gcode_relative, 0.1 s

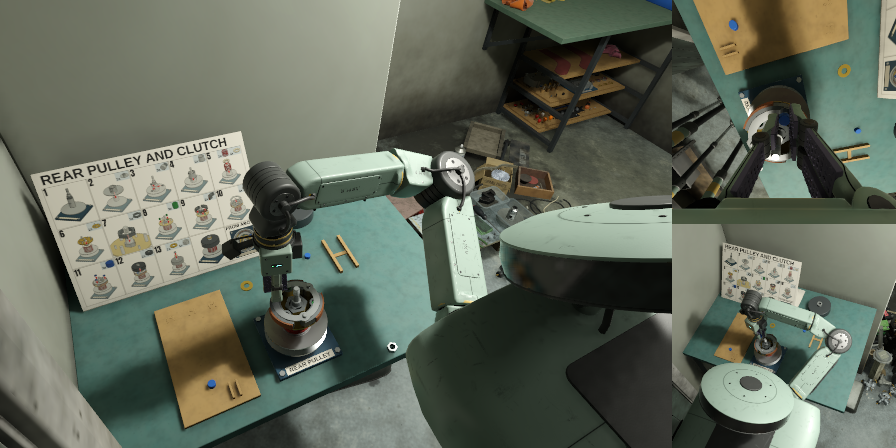R 531 200 1007, 0 0 -100, 96 -27 0, 13. Base. Camera 51 379 1699, 60 -37 -71, -46 -88 7

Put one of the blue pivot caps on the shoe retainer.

G91 G1 X0.0 Y0.0 Z-2.1 A0.0 B0.0 C0.0 S0.0
